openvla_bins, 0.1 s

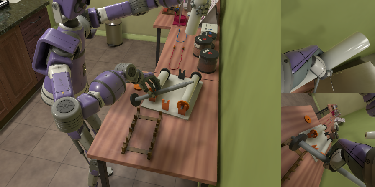R 62 -2 1143, 53 74 40, 30 -61 73, 17, tips 15 31 124, 20 63 125, 4 63 125, -12 62 121. L 245 -381 1076, -53 58 -62, -83 -48 27, 15, tips 15 -32 122, 21 -65 124, 4 -59 124, -13 -63 120. Base. Camera 954, -1 -77 -64

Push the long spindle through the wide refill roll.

139 117 139 124 139 117 5 128 128 128 128 128 128 128 128 128 128 128 128 128 129 128 128 128 128 1 128 128 128 128 128 128 128 128 128 128 128 128 128 128 128
